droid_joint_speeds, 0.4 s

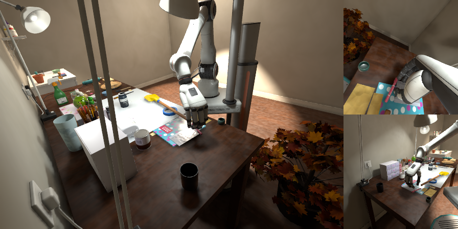R joints -64 4 122 23 49 -89, 173 452 69, 4 -13 -99, -44 89 -14, 31, tips 22 42 176, 30 93 178, 6 95 178, -18 95 173, -39 98 155. Torso joints 364. Camera 214 1148 507, 10 -87 -49, -99 -7 -9

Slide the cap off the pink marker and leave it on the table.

[0.01, 0.04, 0.15, 0.23, -0.20, -0.14, 0.75, -0.003, -0.009, 0.003, 0.000, 0.004, 0.000, 0.000, 0.000, 0.000, 0.000, 0.000, 0.000, 0.000, 0.000, 0.000, 0.000]
